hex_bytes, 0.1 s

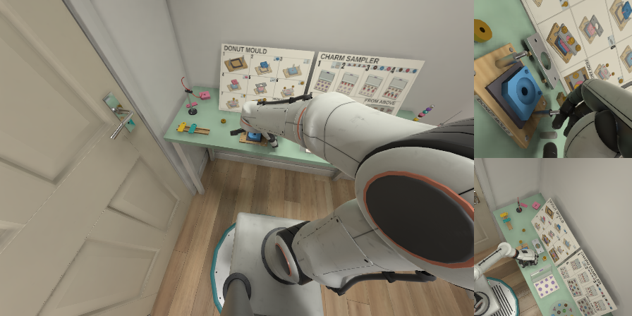R 188 567 483, 49 87 -9, 19 0 98, 13, tips 24 42 154, 25 91 157, 9 62 106, -14 57 94, -31 55 85. Base. Camera 584, 0 83 55, 100 0 0

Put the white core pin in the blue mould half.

800800800800800800F498008218008007DF800800800800800800800800800800800800800
